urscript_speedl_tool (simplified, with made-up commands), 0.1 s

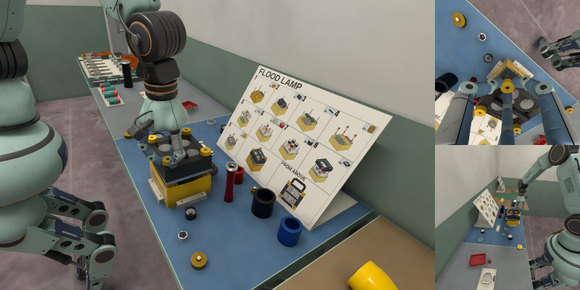R -95 317 437, 1 100 2, -65 -1 76, 19, tips 0 -18 146, 15 9 146, -15 8 146. Base. Camera 459, 3 53 84, 100 -5 0

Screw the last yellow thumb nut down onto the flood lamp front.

speedl(in_tool([-0.005, 0.008, 0.000, 0.04, -0.02, 2.01]), a=5)
rq_move(248)
set_thumb([0.000, 0.000, 0.000])
set_index([0.000, 0.000, 0.000])
set_middle([0.000, 0.000, 0.000])
set_base([0.000, 0.000, 0.00])
